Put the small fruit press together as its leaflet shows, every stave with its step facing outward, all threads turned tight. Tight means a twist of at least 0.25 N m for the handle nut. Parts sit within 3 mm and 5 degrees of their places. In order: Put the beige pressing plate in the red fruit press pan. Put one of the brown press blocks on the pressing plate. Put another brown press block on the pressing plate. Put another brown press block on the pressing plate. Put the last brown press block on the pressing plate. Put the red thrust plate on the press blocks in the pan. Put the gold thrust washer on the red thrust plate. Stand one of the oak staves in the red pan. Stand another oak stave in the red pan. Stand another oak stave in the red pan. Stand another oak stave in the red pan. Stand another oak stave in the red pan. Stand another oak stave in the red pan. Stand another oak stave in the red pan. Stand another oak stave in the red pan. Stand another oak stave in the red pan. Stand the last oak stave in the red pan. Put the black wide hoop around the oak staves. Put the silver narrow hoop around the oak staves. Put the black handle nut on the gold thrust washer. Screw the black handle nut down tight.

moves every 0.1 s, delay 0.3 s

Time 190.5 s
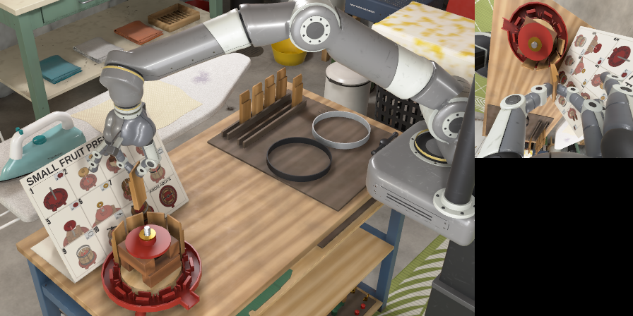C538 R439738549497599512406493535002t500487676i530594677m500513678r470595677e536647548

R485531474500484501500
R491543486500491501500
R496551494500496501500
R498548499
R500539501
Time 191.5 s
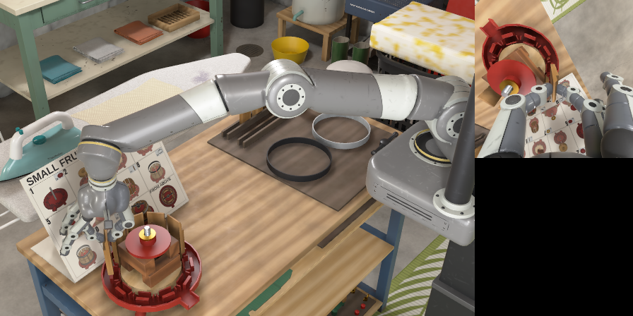C538 R423766521490599510402492480002t500487676i530594677m500513678r470595677e524677536

hold
hold
R502502502
R505502504
R506503504
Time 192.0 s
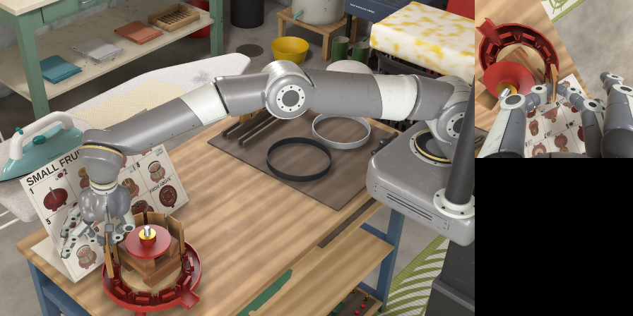C538 R423768522489599510402492480002t500487676i530594677m500513678r470595677e524677536

R505505503
R503506502501500500500
R501506500
R501505498
R501503498
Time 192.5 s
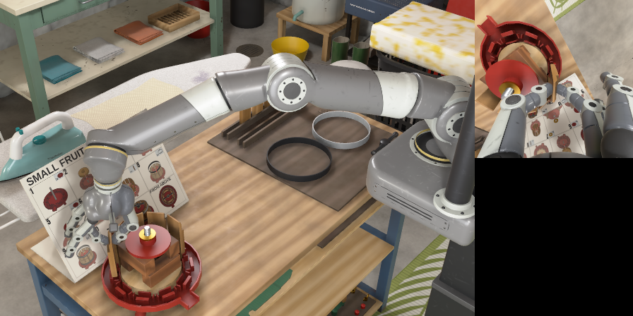C538 R425770523489599510402491480002t500487676i530594677m500513678r470595677e525674538

R501501498499500500500
R500501499497500499500
R500502502497500499500
R500504504497500499500
R499504505496500500500
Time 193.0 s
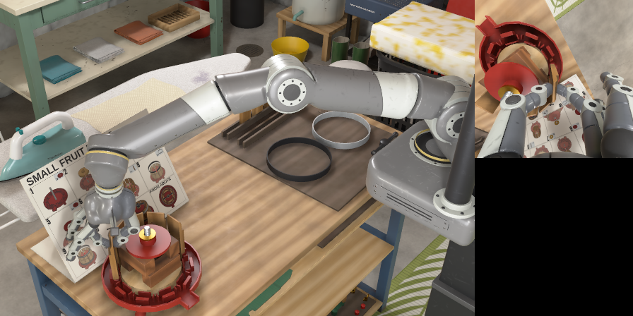C538 R425771522490599510402492480002t500487676i530594677m500513678r470595677e525674537

R499505507495500500500
R499505508495500499500
R499505507496500499500
R499503504497500499500
hold
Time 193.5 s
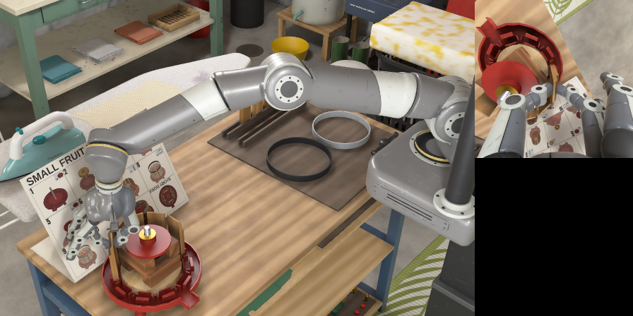C538 R425773524491600503402491480002t500487676i530594677m500513678r470595677e524675542

hold
hold
Rt500506498m500489496
R501500500t500501500m500499500
Rt500498500m500501500
R500500500t500497500m500502500
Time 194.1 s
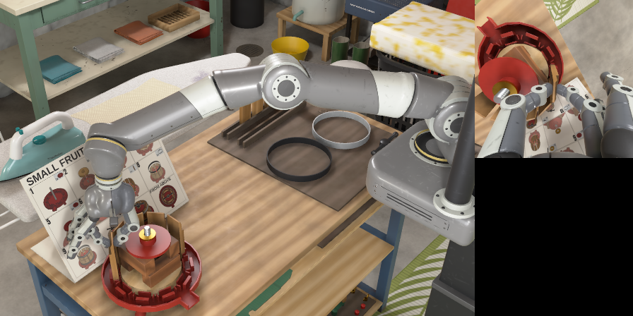C538 R425774526492600498402492481002t500487676i530594677m500513678r470595677e523677544

Rt500496499m500503499
Rt500496499m500504499
Rt500496500i500511494m500502500r500511494
R501500500i500517491m500501500r500517491
R500496500i500517490r500520488
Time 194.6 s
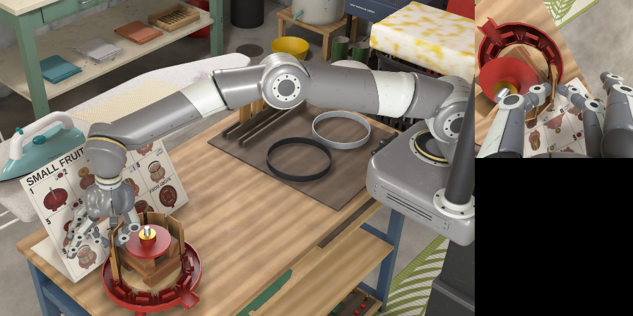C538 R425774526492600499402492481009t500483676i530594677m500516678r470595677e523677544

R500489500i500516489r500516489
R500478501i500514490r500513490
R501469502501501500500i500511491r500509492
R504461508501505500500r500506495e507476506
R508459516500511499500t500495500i500503497m500505500
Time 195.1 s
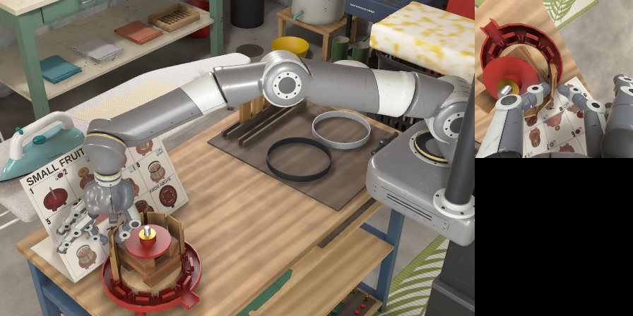C538 R425771526492600499402492481014t500481676i530613666m500518678r470615665e524675544

R513467529500518499500
R518479540500525498500
R522490549499531498500
R523497555499535498500
R525501556499536498500
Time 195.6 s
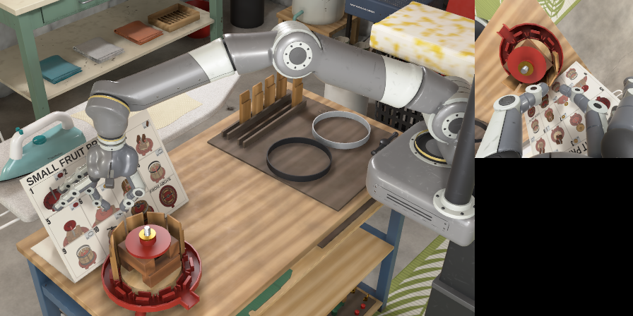C538 R428752533492600501400492497020t500478676i530624657m500521678r470625657e528661548

R525501556499536498500
R525501556499536498500
R524501557499536498500
R524501557499535498500
R525502556499535499500
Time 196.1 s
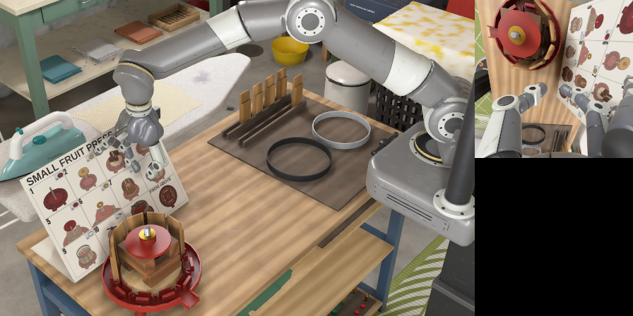C538 R443749566496600503424495565023t500476676i530624657m500522678r470625657e537646560

R525501556499536499500
R525501556499536499500
R524502556499535500500
R524501557499535500500
R525501556498535500500
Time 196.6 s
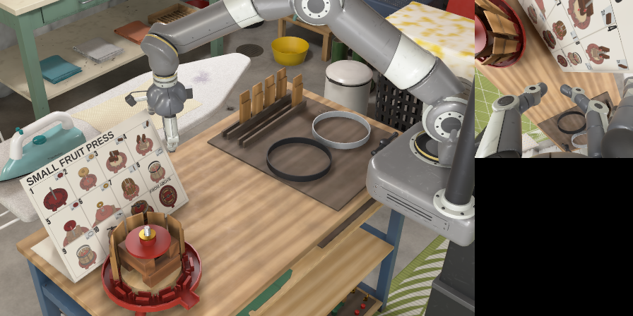C538 R457749597500600501484499599023t500476676i530624657m500522678r470625657e543640569

R525502556498535500500
R525502557499536501500
R525501557500536501500
R525501556499535501500
R524501555499535501500
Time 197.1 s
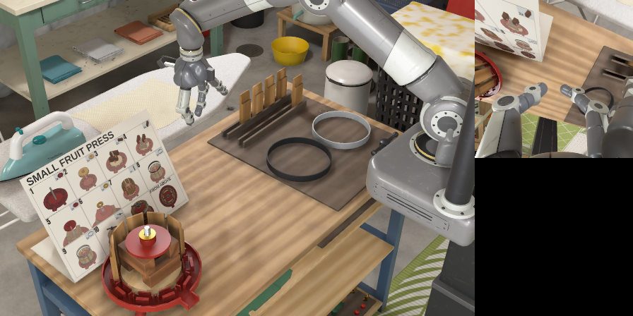C538 R471750628499600498551502586023t500476676i530624657m500522678r470625657e547640580

R525502556500535501500
R525502556500535502500
R525502556500536502500
R525501557501536502500e506513524
R525502556501535502500
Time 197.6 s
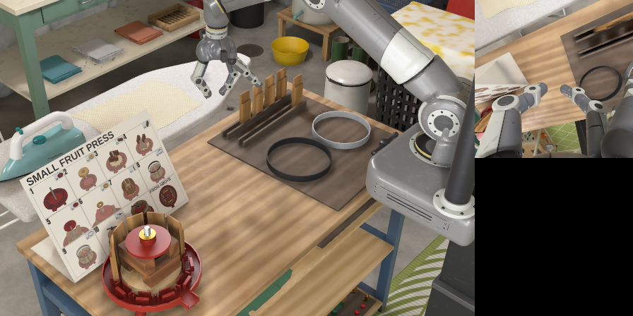C538 R485750659496600498594505533023t500476676i530624657m500522678r470625657e550644591

R525503555501535502500
R523510552501534502500
R521520548501531501500
R517533538501524501500
R511541528502517501500
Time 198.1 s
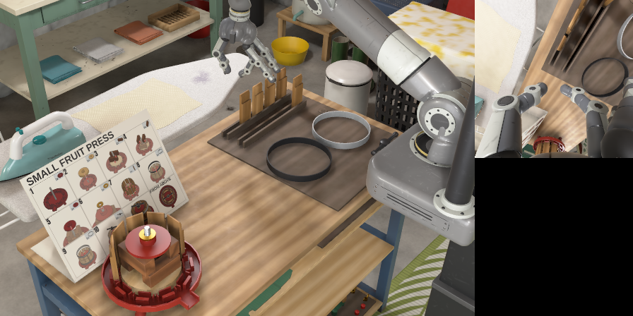C538 R498750687492600502595508471023t500476676i530624657m500522678r470625657e552653605

R506541516502509501500
R502537506501504501500
R501527501
R500516500
R500507499
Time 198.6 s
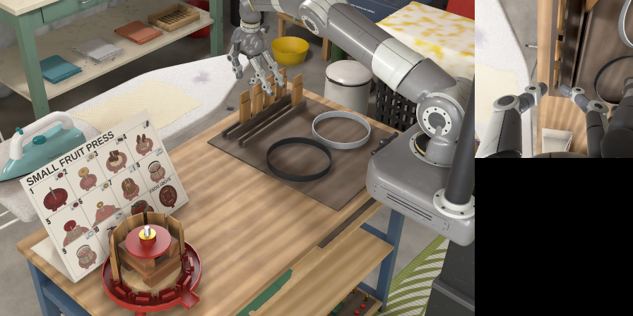C538 R507767706493600506576509435023t500476676i530624657m500522678r470625657e553671616

hold
hold
hold
R499505500
R499510500
